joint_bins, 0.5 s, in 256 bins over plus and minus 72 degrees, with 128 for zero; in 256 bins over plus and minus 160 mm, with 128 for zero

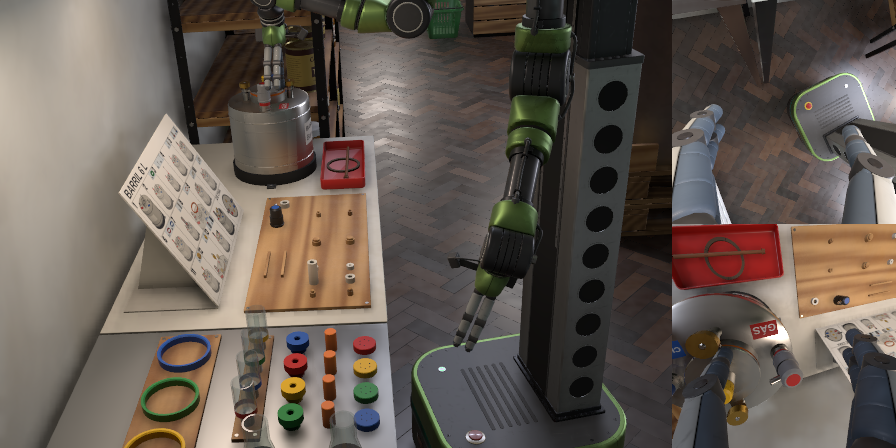R joints 22 12 95 -25 -102 -104, 498 -402 268, 6 26 -96, 25 93 26, 125, tips 0 -68 149, 12 74 147, -12 74 147. L joints 58 -5 64 15 -107 -8, 241 340 11, 21 -27 -94, -52 -84 12, 126, tips 0 75 145, 12 -74 147, -12 -74 147. Torso joints 817. Base. Camera 671 1497 868, -14 -87 -47, -98 19 -6

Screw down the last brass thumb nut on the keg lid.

134 124 133 129 129 122 255 128 124 126 128 128 128 128 128 128 128 128 128 128 128 128 255 128 128 128 128 128 128 128 128 128 128 128 128 128
